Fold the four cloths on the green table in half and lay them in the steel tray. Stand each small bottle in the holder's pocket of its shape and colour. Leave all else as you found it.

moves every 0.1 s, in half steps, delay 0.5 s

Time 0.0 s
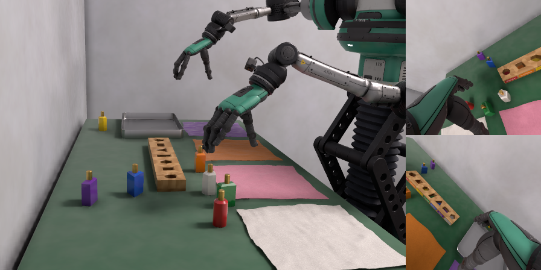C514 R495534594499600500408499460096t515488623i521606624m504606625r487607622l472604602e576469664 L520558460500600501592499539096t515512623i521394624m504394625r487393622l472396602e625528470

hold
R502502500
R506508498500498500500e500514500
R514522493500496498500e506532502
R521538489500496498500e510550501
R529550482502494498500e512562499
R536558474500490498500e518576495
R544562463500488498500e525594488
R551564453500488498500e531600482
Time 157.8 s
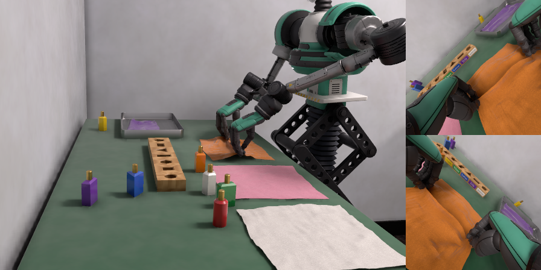C514 R528587597500600496408499461000t516545620i522550626m503546623r488547621l472549609e572559689 L536587549500600504600500497000t521455621i522445625m505462620r487453622l472451609e625498508

hold
hold
R500492500e492496502 L500492500501500502500
R501482502501500502500 L501482502499500502500
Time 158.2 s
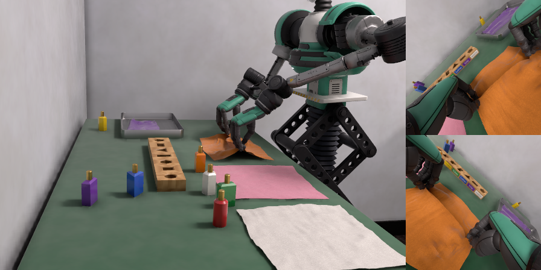C514 R528583597500600496408499461000t516545620i522550626m503546623r488547621l472549609e571558688 L536583549501600504600500497000t521455621i522445625m505462620r487453622l472451609e627497508

R501474502499500504500 L501472502499500504500
R502468501499500504500 L502466501500500506500
R502462499499500504500 L502462499500500506500
R500462500499500504500 L502462499498500507500
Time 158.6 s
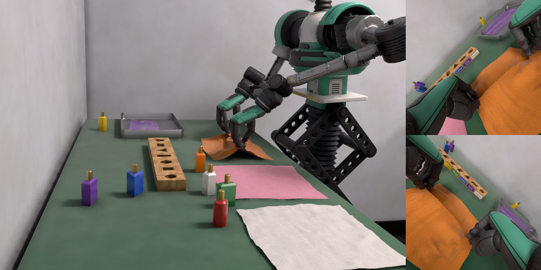C514 R528582596500600496408499461000t516545620i522550626m503546623r488547621l472549609e571558688 L536582549501600504600500497000t521455621i522445625m505462620r487453622l472451609e627497508

R499464502500500506500 L499462502498500507500
R497464505500500506500 L497462503500500506500
R493464506500500506500 L494464508500500506500
R490466509500500506500 L492466509500498506500
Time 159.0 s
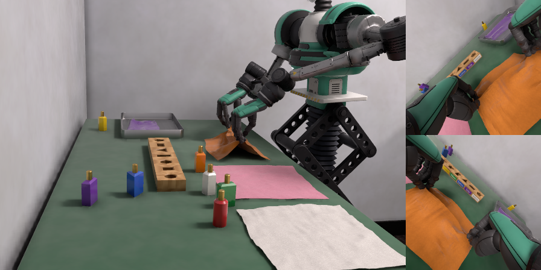C514 R528576597497600496408496461000t516545620i522550626m503546623r488547621l472549609e570557688 L536576549497600503600503497000t521455621i522445625m505462620r487453622l472451609e630495508

R489468512498500507500 L489466512498500507500
R487470514498500507500 L487468514498500507500
R485468515500500506500 L486468516498500507500
R485470515500500506500 L486468516500500506500
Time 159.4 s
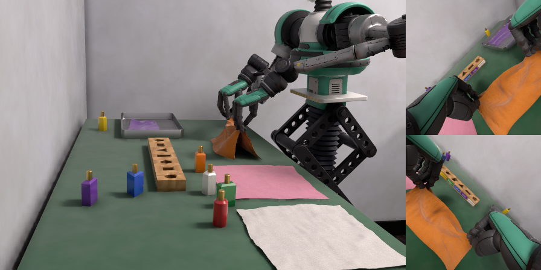C514 R527568597493600495408492462000t516545620i522550626m503546623r488547621l472549609e568556686 L536568549492600502600508497000t521455621i522445625m505462620r487453622l472451609e634494509

R486472516498498507500e485492515 L486472516500500506500
R487476518498498507500 L485476519500500506500
R484482523499500504500m502492496 L484482525500500506500
R485490527 L484488530
